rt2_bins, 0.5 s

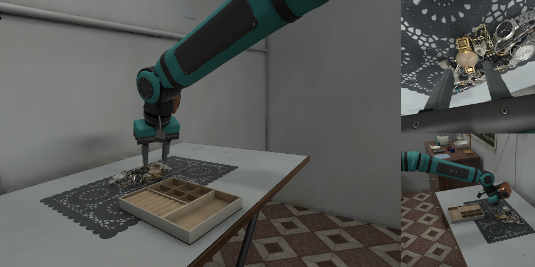R 641 -762 55, 13 -41 -90, 95 32 -1, 44. Camera 600 -80 234, -13 -98 -17, -99 14 -5

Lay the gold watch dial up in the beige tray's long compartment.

0 131 122 112 127 130 122 153
